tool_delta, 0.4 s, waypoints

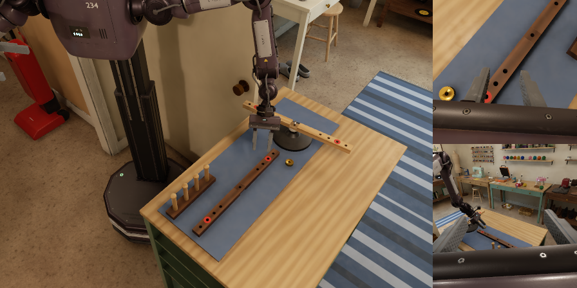R -499 495 713, 99 7 -9, -9 -5 -99, 110. L 167 962 845, -9 81 -58, -99 0 15, 42. Base. Camera 1087, 0 74 67, 100 0 0

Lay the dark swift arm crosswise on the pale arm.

R500500500500500500500 L538537578467500545500 B500500500
